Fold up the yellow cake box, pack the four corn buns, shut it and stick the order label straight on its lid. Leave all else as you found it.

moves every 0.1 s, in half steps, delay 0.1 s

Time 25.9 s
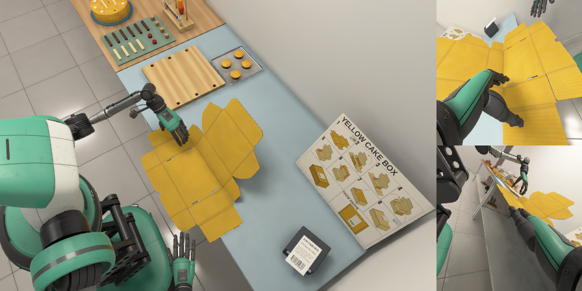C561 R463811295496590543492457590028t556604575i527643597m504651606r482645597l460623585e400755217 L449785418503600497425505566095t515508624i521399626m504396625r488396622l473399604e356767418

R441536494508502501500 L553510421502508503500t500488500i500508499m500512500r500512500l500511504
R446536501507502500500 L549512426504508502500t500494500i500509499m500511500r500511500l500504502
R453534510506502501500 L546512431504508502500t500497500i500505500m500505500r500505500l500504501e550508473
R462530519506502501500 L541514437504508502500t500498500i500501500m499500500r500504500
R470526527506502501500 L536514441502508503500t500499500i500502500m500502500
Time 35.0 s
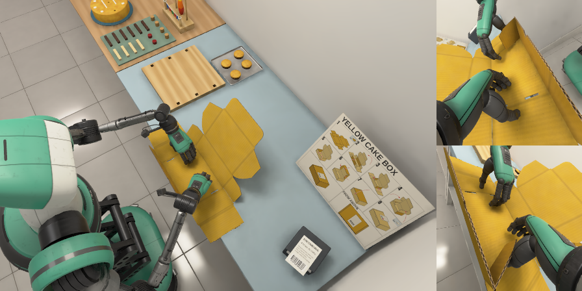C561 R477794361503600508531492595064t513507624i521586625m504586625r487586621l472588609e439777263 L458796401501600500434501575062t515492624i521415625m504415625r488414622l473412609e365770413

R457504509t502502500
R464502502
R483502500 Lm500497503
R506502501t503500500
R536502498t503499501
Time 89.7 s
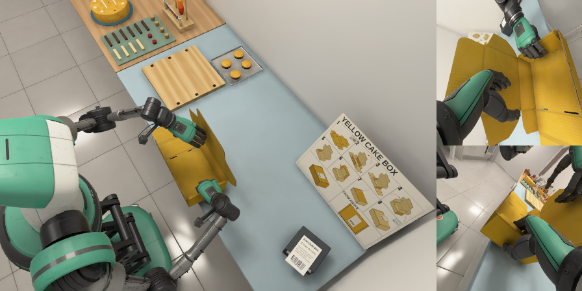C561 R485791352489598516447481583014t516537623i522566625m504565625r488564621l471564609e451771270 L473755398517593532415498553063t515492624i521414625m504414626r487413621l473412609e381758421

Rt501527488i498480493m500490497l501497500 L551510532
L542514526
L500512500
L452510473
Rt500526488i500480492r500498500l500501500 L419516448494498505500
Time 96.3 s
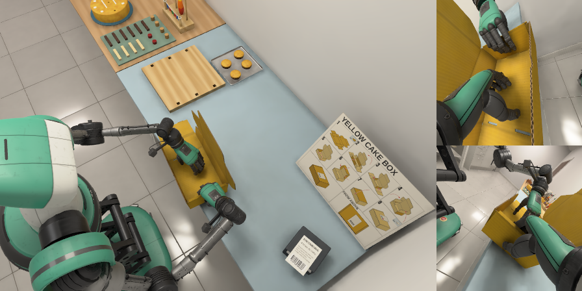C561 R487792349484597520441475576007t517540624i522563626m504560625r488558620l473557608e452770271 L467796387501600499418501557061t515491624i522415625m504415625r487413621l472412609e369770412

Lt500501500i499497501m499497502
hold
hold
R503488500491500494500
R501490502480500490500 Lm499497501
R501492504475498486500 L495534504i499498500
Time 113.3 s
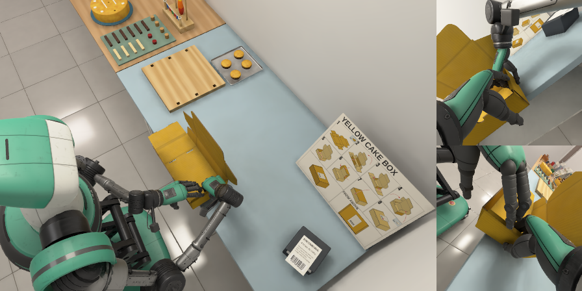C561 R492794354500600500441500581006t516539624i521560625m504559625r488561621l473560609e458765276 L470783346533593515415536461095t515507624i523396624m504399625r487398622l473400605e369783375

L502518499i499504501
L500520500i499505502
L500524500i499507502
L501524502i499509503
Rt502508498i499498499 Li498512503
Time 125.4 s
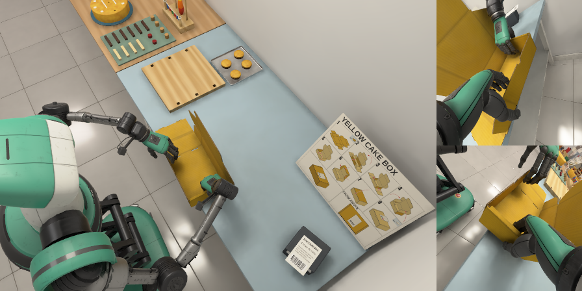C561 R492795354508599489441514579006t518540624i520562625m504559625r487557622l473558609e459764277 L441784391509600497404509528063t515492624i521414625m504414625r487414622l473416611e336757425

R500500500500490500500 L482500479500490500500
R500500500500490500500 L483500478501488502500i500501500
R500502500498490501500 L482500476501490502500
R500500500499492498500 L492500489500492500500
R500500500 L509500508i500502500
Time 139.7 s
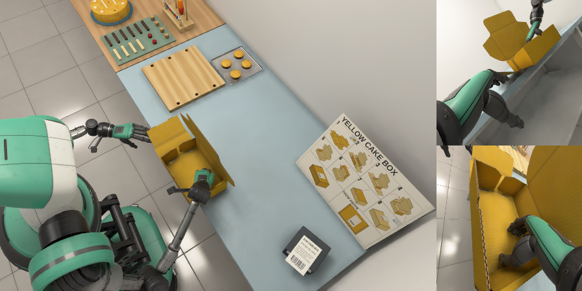C561 R482798365500600500507500600058t515511624i521584625m504584625r487586622l473584611e443775272 L414799419564576493424565509096t515512623i521396625m504395626r487393622l472398604e302759378

L538426484504548515500e519464623
L548434484505552514500e544468632
L562440486505554514500e569468640
L569448486506554511500e589462636
L566454485507548510500i500496498m501501500
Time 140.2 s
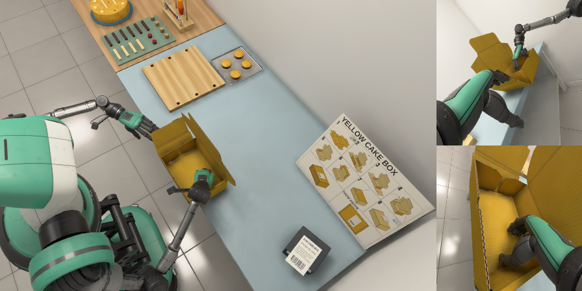C561 R482798365500600500507500600058t515511624i521584625m504584625r487586622l473584611e444775272 L423782415547584472428555542096t515512623i521397625m503393625r487393622l472398604e308750410

L561462482507542510500i500495498
L547472483508528507500i500493498m501492499
L527486490505514504500i500492497m499489498
Rt500498501i502505501l499504499 Li500492497m499487498
Ri502505501 Li500492497m499489498
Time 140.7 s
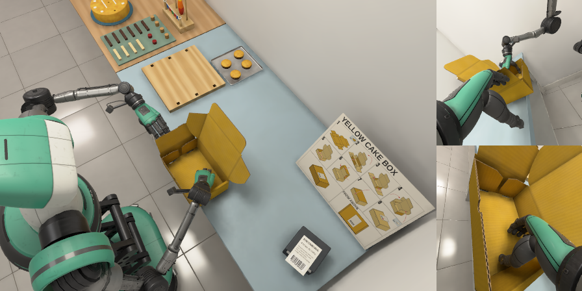C561 R482798364500600501507499600058t515510624i519582625m504584625r487586622l473584611e443775272 L434774412531588465441547566096t515512623i521397625m505399626r487393622l472398603e326742430

Rt501497501i502505500m500502500l499504499 Li500493497m499492498l500498499
Ri502505500l499504499
Rt502497500i502505500
Rt502496500i501505500 Li500496499m500497499
Rm501501501 Li500497499
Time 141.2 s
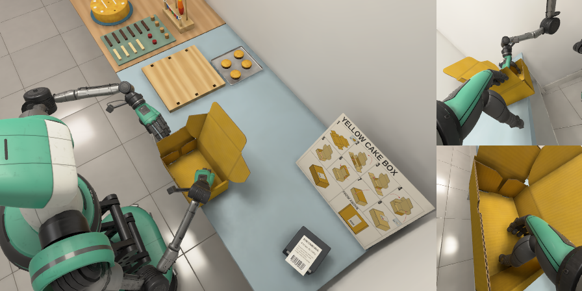C561 R482798365500600499507501600060t514510624i521585625m504586625r487586622l472590609e444775273 L434774412531588465441547566096t515512623i521393623m503391625r487393622l472396602e326742430

Rt503496500 Lm501498500
Lm501499500
Rt503495501
Li500498499m501500500
Ri500503500m500502501 Li500499499
Rt503495500i499499500 Li500501500m501501500
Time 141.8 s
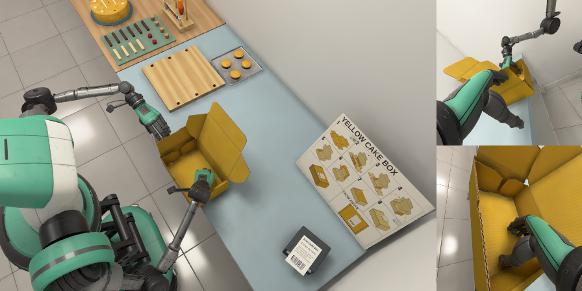C561 R482798365501600499507501600063t514509625i522589625m504585625r487586622l472590609e444775273 L434774412531588465441547566096t515512623i521393623m504391625r487393622l472396602e326742430

Ri499497500 Li500502501
Li500504502
Rt504495500i499496500m500503501 Li500505502
Li500502501
Rt504495500i500496500m500504501 Li500498499
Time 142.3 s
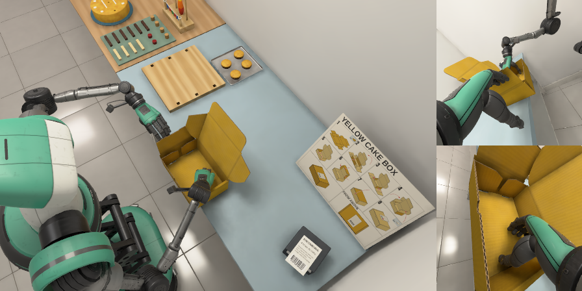C561 R482798365501600499506501600062t514509624i521587625m504584625r487586622l472590609e444775273 L434773412532588465441547565096t515512623i521398625m504393625r487393622l472396602e326742430

Li500496499m500499500
Rt504494500
Rt505494500
Ri500497500m500505501 Li500498499
Lm501500500
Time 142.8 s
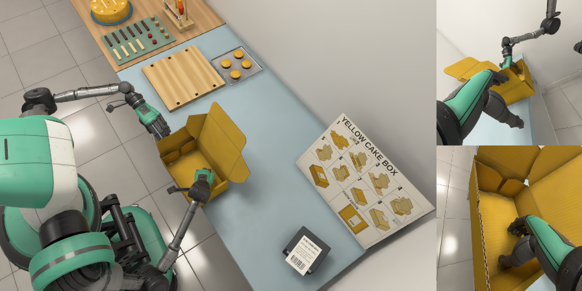C561 R482798365501600499506501600062t514508624i521586625m504584625r487586622l472590609e444775273 L434773412532588465441547565096t515512623i521396625m504393625r487393622l472396602e326742430

Li500497499
hold
Rm500506501 Li500497499m500499500
hold
Rt506494500 Li500496498m499500500
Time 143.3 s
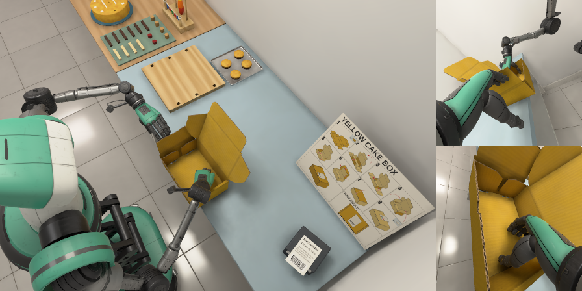C561 R482798365501600499506501600061t514508624i521585625m504584625r487586622l472590609e444775273 L434774412531588465441547566096t515512623i521396625m505394625r487393622l472396602e326742430

hold
Ri500498501m500507502 Li501495498
Li501494498
hold
Rt503496501m500507501 Li501493497m500498499
Rt503497501 Lm500499499
Rt502497501i500498500 Li501493497
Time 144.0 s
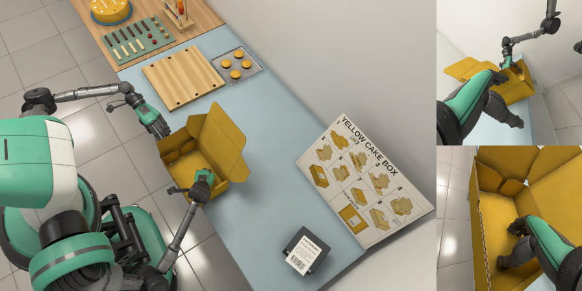C561 R482798365501600500506500600064t517506624i521585626m504585626r487586622l472590609e444775272 L434773412531588465441547566096t515512623i521396625m504394625r487393622l472396602e326742430

Rt502498500 Lm500500501
hold
Rt501498500m500504501
Rt501499500 Li501492497
Ri501498499
Rt500500499m500503501 Li501492497
Lm500500499
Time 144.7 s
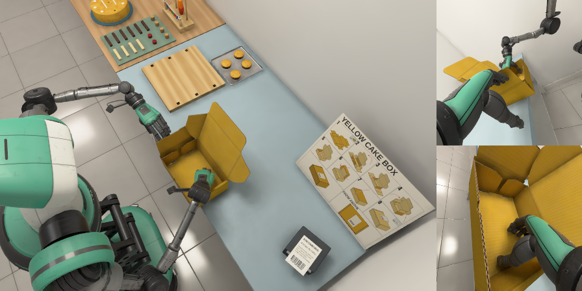C561 R482798365500600500507500600065t517506625i521584625m504587625r487586622l472590609e444775272 L434774412531588465441547566096t515512623i521395624m504394626r487393622l472396602e326742430

Ri500502500 Li501493497
Rt500501500m500502501
Rt499502500
Rt499502501i499502500m500501501
hold
Rt499503501i499503500m501500501
Ri500502501
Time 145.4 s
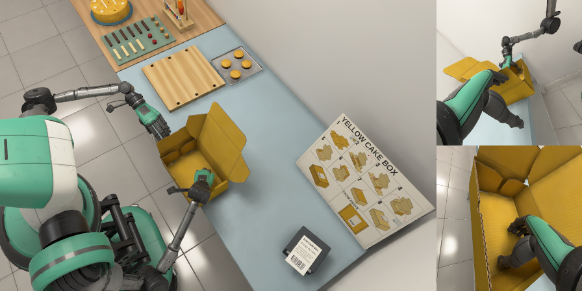C561 R482798365500600500507500600065t516506624i521585625m504588625r487586622l472590609e443775272 L434774412531588465441547566096t515512623i521394624m504394625r487393622l472396602e326742430

Rm501499502
Rt498504501
hold
Rt498504500m501498501
Ri500499500
Rt498505500 Li500493497
Ri500499499m501498501
Rt497506500
Rm501497500
hold
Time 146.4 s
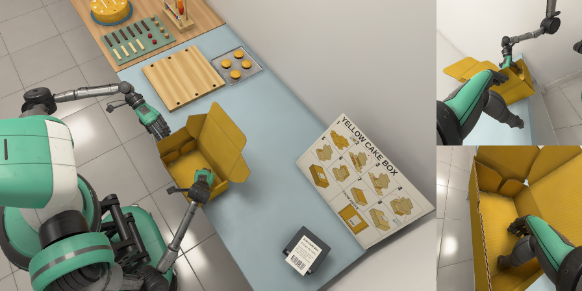C561 R482798365501600500507500600065t516506625i521585625m504587625r487586622l472590609e443775272 L434774412531589465441547566096t515512623i521394624m504394625r487393622l472396602e326742430

Rt497507499m501496500
hold
Rt497508500
Rm501495501
Rt496509500
Ri501500501m501494501
hold
Rt496509500
Rt497509500
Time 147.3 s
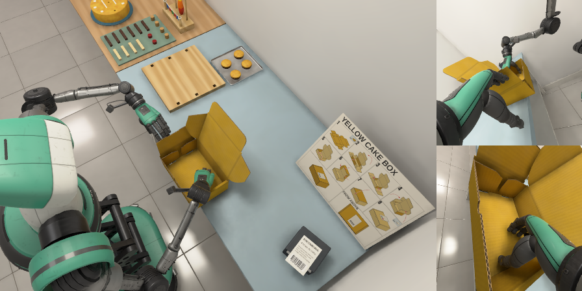C561 R482798365501600500507500600064t515507624i521585626m504587625r487586622l472590609e443775272 L434774412531589465441547566096t515512623i521394624m504394625r487393622l472396602e326742430

Rm500494501
hold
Rt498508500
hold
Rm500495500
Rt499508500i500501499
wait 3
Rt500508500
Ri500499501
Rt500508501
Ri500499500
Rt501508501
Li501494497
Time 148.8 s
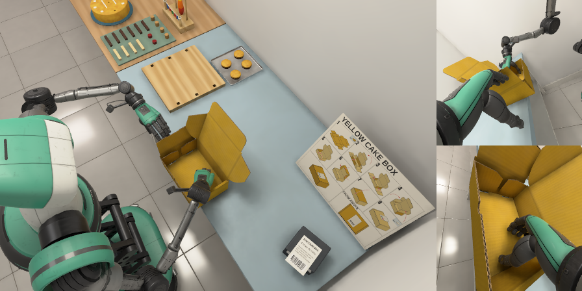C561 R481798365500600499506501600062t514509625i521586625m504585625r487586622l472590609e444775272 L434774412531589465441547566096t515512623i521394624m504394625r487393622l472396602e326742430

Rt501507500
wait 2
Rt501507499
Rt502507499m500497500
Rm500498501
Rt502507500
hold
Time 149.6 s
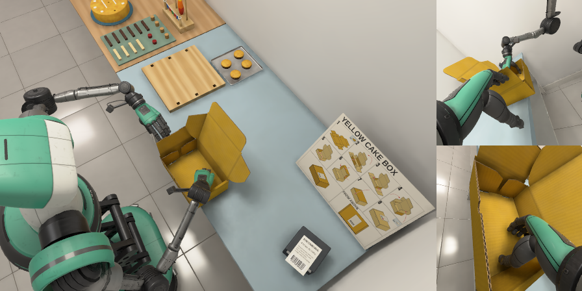C561 R481798365500600499506501600062t514508624i521585625m504584625r487586622l472590609e444775272 L434773412531588465441547566096t515512623i521395624m504394625r487393622l472396602e326742430

Ri499501500
Ri499501501m500498501
Rm500499501
Li500493497
Rt503506501
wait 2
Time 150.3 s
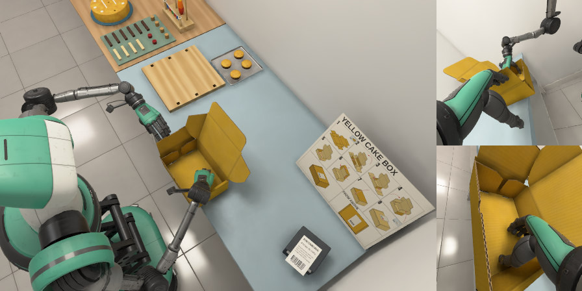C561 R481798364500600500506500600061t514509624i521586626m504585625r487586622l472590609e443775272 L434773412531588465441547566096t515512623i521395624m504394625r487393622l472396602e326742430

Ri500500499
Rt503505500m500500501
hold
Rt503505500m500500501 Li501493496
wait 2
Rt504505500
Rm500501500
Rt504504500m500501501
Li500492496
hold
Li500491495
Ri500500501m499502502
Rt504504501 Li501490495
hold
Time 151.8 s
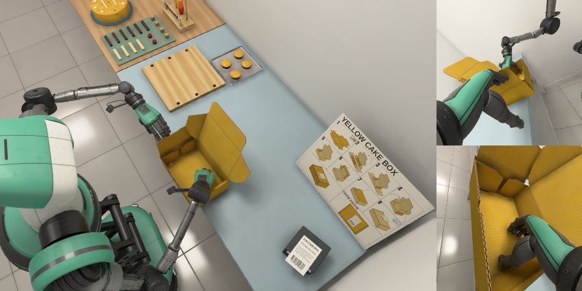C561 R482798365501600500506500600062t515509624i521586625m504585625r487586622l472590609e444775272 L434774412531588465441547566096t515512623i521394624m504394625r487393622l472396602e326742430

Rm499502501 Li501490495
Rt504503501 Li501490495
Ri501500500m499503501 Li501490495
Rt504503500 Li501490495
Li501490495
Rt504502500
hold
Ri500500499
Rt504502500m498504500 Li500489494
hold
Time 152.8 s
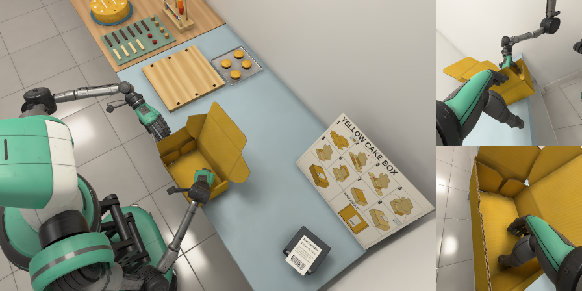C561 R482798364500600499506501600061t515509625i521585625m504585625r487586622l472590609e444775272 L434774412531589466441547566096t515512623i521393624m504394625r487393622l472396602e326742430

L505500496
Rm499504501
Ri500500501 Li501491495
Rt505501501
Rm500504502
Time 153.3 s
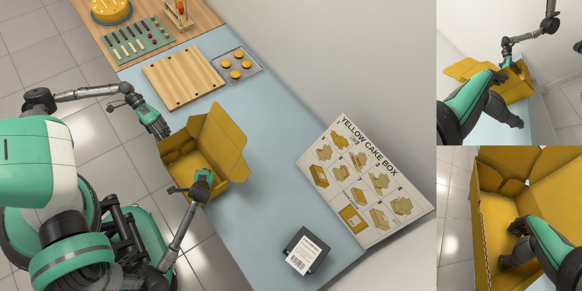C561 R482798364500600499506501600062t515509624i521585625m503586625r487586622l472590609e444775273 L434774412531589465441547566096t515512623i521392623m504394625r487393622l472396602e326742430

Li501492495
Li501492496
Rm500503501
hold
Rt504500500i499501500 Li501493496
Li501493496
hold
Rm501503501 Li501493496
hold
Li501493496
Rt504500500 L503502498i501493496
Li501493496
Li501494496
hold
Ri499501500
Rt504500501
hold
Ri500501500m500502501
hold
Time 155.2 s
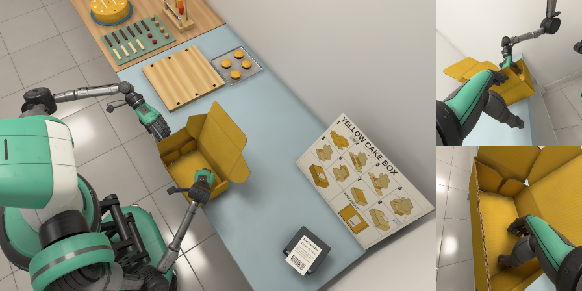C561 R482798365501600499506501600062t515509624i520586626m504586625r487586622l472590609e444775272 L434773412531588465441547566096t515512623i521392623m504394625r487393622l472396602e326742430

hold
Rt503499500
hold
hold
Li500494497
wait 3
Ri501501499
hold
Ri501501500
Rt503499501i500500501
hold
hold
Ri499499500
hold
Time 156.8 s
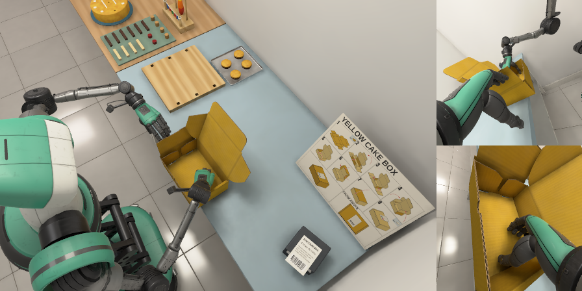C561 R482798365501600499506501600063t515508625i521586626m504585625r487586622l472590609e444775273 L434773412531588465441547566096t515512623i521393624m504394625r487393622l472396602e326742430

hold
Ri500498500
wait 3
Rt502499500 Li501493496
hold
hold
Rm500503501
hold
hold
Rt502499499i500498499
Rm501504501
hold
hold
Rt502500501i500500501
Ri500501501m500503502
hold
Ri500502500
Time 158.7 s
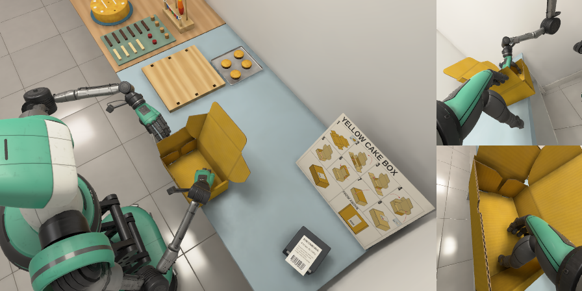C561 R482798365501600500506500600062t515508624i521584625m504586625r487586622l472590609e444775272 L434773412531588465441547566096t515512623i521393624m504394625r487393622l472396602e326742430

Rt502499501i500502500
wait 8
Rt501499500
Rm499504501
hold
Ri500499500
hold
Rt502499501
Rm500504502
hold
hold
Rt502499500 Li500494496
Ri500501500
hold
Rm501504501
hold
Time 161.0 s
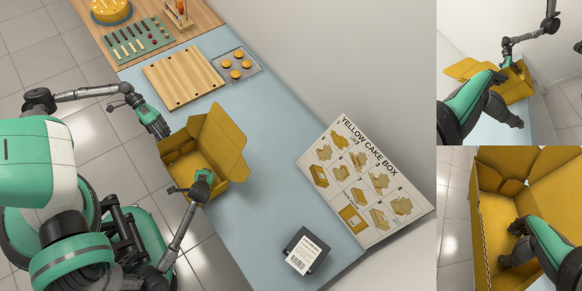C561 R482798365501600499507501600062t515508625i521586625m504586625r487586622l472590609e444775272 L434773412531588465441547566096t515512623i521393624m504394625r487393622l472396602e326742430

Rt502499500
hold
hold
hold
Li501494496
hold
hold
Rm500504501
Ri500499500
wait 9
Rt501498500
hold
hold
Rm500504502 Li501493496
hold
hold
hold
Rt501499501
hold
hold
Ri500501500
hold
hold
hold
Rm500504501
Rt501499500
Li500493496
hold
Rm500504501
hold
Rt502498499
hold
hold
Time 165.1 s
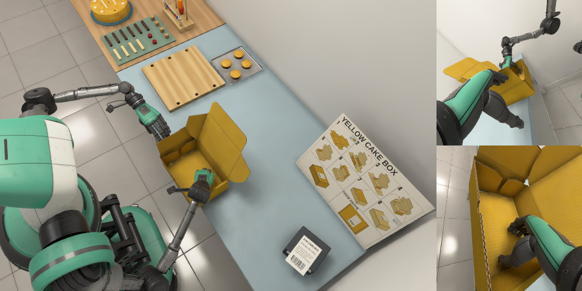C561 R482798365501600499506500600063t515508624i521586625m504586625r487586622l472590609e444775272 L434773412531588465441547566096t515512623i521393624m504394625r487393622l472396602e326742430

hold
Rt502499501
Ri500499500
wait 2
Rt502499501 Li501493496
Rm500504502 Li501493496
Li501493496
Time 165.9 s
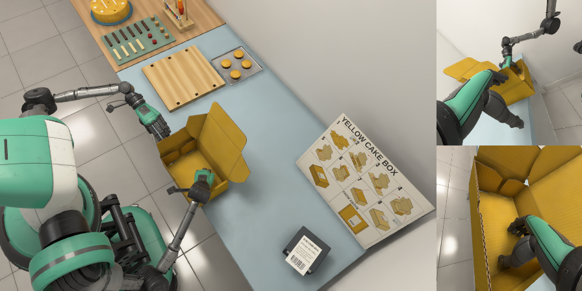C561 R482798365501600499506501600063t515508624i521586625m504586625r487586622l472590609e444775272 L434773412531588465441547566096t515512623i521393623m504394625r487393622l472396602e326742430

Li501493496
Li501493496
Li501493496
Li501493496
Ri500501500 Li501494496
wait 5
Rt502499500
hold
hold
Rm501505501
Li500493496
Li500493496
Li500493496
Li500493496
Rm500504501 Li500493496
Ri500499500 Li501493496
Li501493496
Li501494496
hold
hold
hold
Rm500504502
hold
Ri500499501
hold
hold
hold
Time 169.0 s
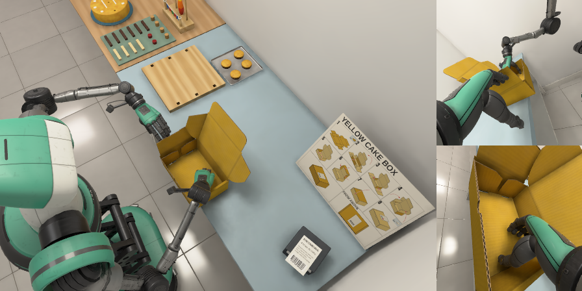C561 R482798365501600500506500600062t515508624i521585626m504585626r487586622l472590609e444775272 L434773412531588465441547566096t515512623i521393624m504394625r487393622l472396602e326742430

Rt501500500i500500499
hold
hold
Ri500501500 Li500493496
Rt501500501
Rm500504501
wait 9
Rt501499500
Li501493496
hold
hold
hold
hold
hold
hold
hold
hold
Rt502499500
hold
hold
hold
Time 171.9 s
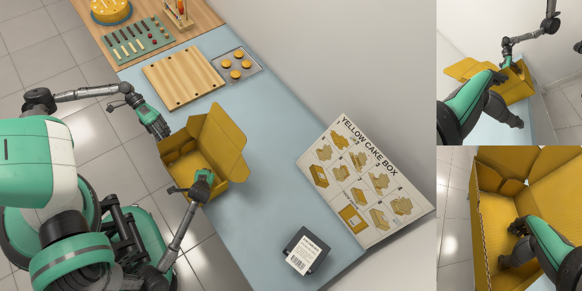C561 R482798365501600500506500600063t515508624i521586625m504586625r487586622l472590609e444775272 L434773412531588465441547566096t515512623i521393624m504394625r487393622l472396602e326742430

hold
L491506514500496500500
L477506530501492502500
L464504542504490505500
L461494544505488506500i500494497
Ri500499500 L461478541507484510500i500496497
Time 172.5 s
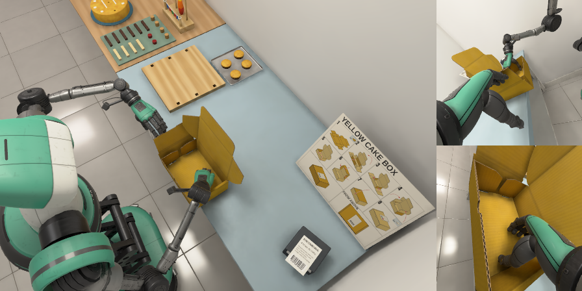C561 R482798365501600500506500600063t515508624i521586625m504586625r487586622l472590609e444775272 L429774418531589468437545563096t515512623i522390623m504394625r487393622l472396602e322740429

L467460532510478513500
L481440514513468518500i500501500
L500430497517458522500i500503501
L530442477516454525500
L551462465514456522500
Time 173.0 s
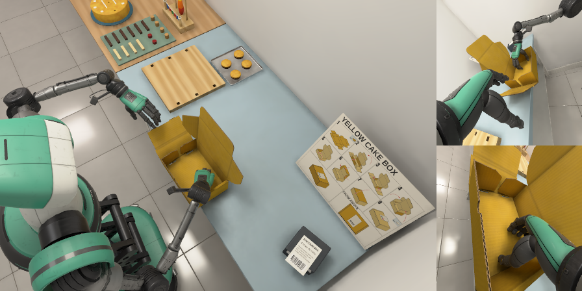C561 R482798365501600500506500600063t515508624i521585625m504586625r487586622l472590609e444775272 L424761422525596485417529548096t515512623i521396625m504394625r487393622l472396602e313736425

L544484472508470514500i500498499e525440536
Li500497499
hold
Ri500500501
hold
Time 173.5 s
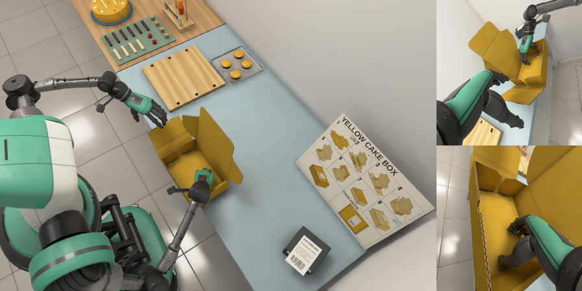C561 R482798365501600500506500600062t515508624i521585625m504586625r487586622l472590609e444775272 L430758418518598493408519534096t515512623i521396625m504394625r487393622l472396602e317726431

Rt501500500m500503501
Ri501500500
hold
Rt501500501
hold
L503500500
hold
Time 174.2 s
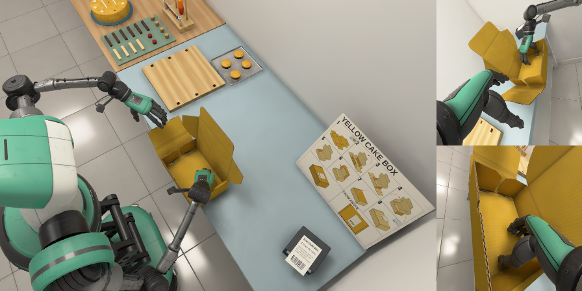C561 R482798364500600500507500600062t515508624i521585626m504586625r487586622l472590609e444775272 L430758418518598493408519534096t515512623i521395625m504394625r487393622l472396602e317726431

hold
hold
Rm499502501
Rt501499500
Ri500501499
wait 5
Rm500503501
hold
Rm501503501
Ri500499501
hold
Rt502499500
hold
Rm500502502
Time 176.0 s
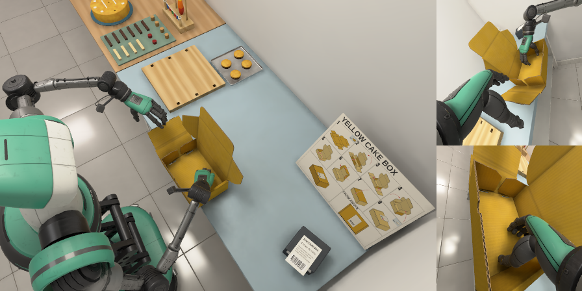C561 R482798365500600500506500600063t515508624i521586625m504586625r487586622l472590609e444775272 L430758418518598493408519534096t515512623i521395625m504394625r487393622l472396602e317726431

hold
Rt502500501
hold
hold
hold
hold
Rm500503501
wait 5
Rt501500500
hold
Ri500500499
Rm500502501
hold
hold
Ri500500501
Rm500502501
Rt501499500
hold
hold
hold
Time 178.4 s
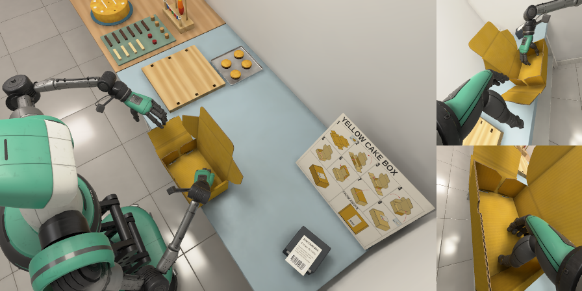C561 R482798365500600500506500600063t515508624i521585626m504586625r487586622l472590609e444775272 L430758418518598493408519534096t515512623i521395625m504394625r487393622l472396602e317726431

hold
hold
hold
hold
Rt502500500i500500499
hold
hold
Rm501502501
Ri500500501
hold
hold
Rt501501501m500502501
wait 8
Rm500501501
hold
Rt501500500
hold
hold
Ri500501499
hold
hold
hold
Ri500500501
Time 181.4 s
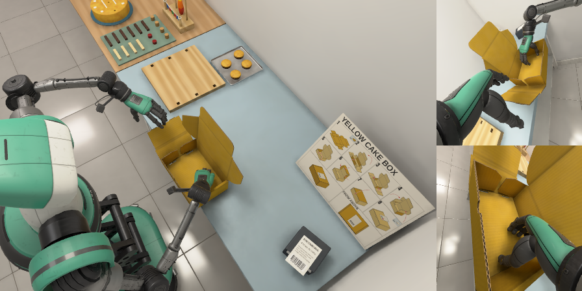C561 R482798365501600499506501600063t515508624i521586625m504586625r487586622l472590609e444775272 L430758418518598493408519534096t515512623i521395625m504394625r487393622l472396602e317726431

hold
hold
Rt501501501i500499500
hold
hold
Ri500499500
hold
hold
hold
hold
Rt501500500
hold
Ri500498500
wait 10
Rm500501502
hold
Rt501501500
Ri500501500
hold
Rt501501500
Rm500502501
hold
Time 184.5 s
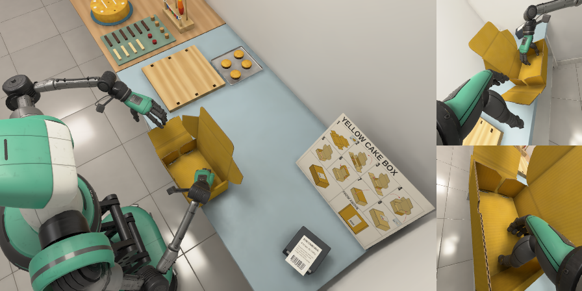C561 R482798365501600500506500600063t515508624i521585625m504586625r487586622l472590609e444775272 L430758418518598493408519534096t515512623i521395625m504394625r487393622l472396602e317726431

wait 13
Rt501501501
hold
hold
hold
Rm501501501
L518512487500492503500t500490502i500505501m500506501r500505500l500503502
L546528461500478503500i500505501r500510500
L567538443501470502500m500505500r500505500l500503502
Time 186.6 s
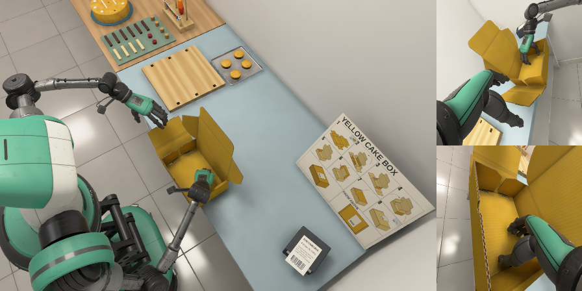C561 R482798365501600499507501600062t515508625i521585625m504586625r487586622l472590609e444775273 L431759416517598494407518531094t515507624i521400626m504397625r487397622l472397603e317725432

L573538443501468502500m500504500r500504500l500504502
L572534456500470500500m500504500r500502500l500504502
Rt501501500 L573532468502474499500i500495498m500504500e625404527
Rm500501501 L570524483500480497500t500492501i500496499m500501500
L557510503499486498500t500500499i500493498m500501500
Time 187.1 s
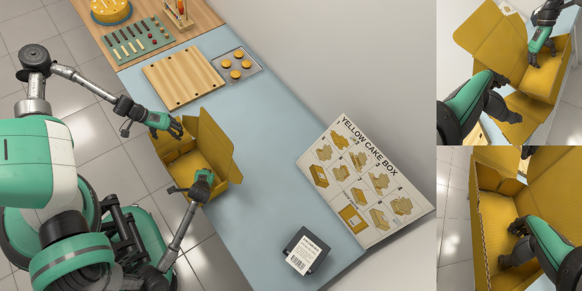C561 R482798365501600499507501600062t515508625i521585625m504586625r487586622l472590609e444775273 L449768406517599499402517507083t515502625i521404627m504403625r487403622l472404606e341700442

L542500526t500502500i500497499
L531496539i500498499
L528498544t500502500i500498499
L527502540
L526508535
